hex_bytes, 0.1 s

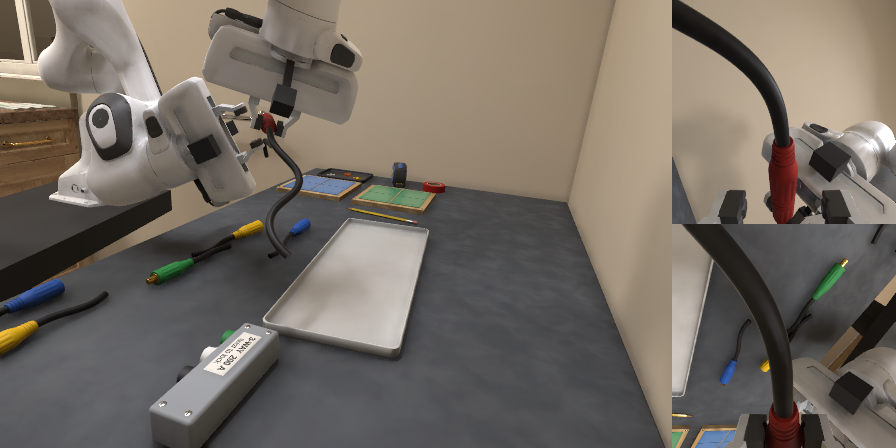R -89 74 633, -30 93 21, -95 -26 -18, 21. L -136 93 718, 90 -43 -9, -43 -90 -7, 46. Camera 307, 2 32 95, 100 -5 0

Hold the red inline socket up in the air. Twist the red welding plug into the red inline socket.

83C7637FB8417F8829FFF81780E7B38677FA7EA6E1
